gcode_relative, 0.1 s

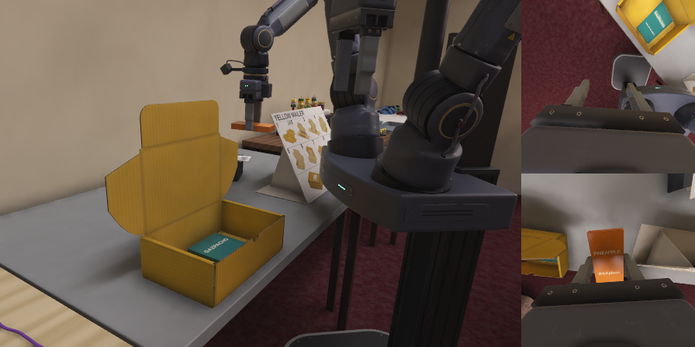R 362 -161 248, 0 -1 -100, -44 -90 1, 54. L 293 314 382, 0 0 -100, -1 -100 0, 70. Base. Camera 511 822 396, -17 -95 -28, -99 16 5

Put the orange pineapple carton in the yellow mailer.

T1 G91 G1 X1.4 Y25.5 Z5.0 A-0.2 B0.0 C-0.9 S46.9
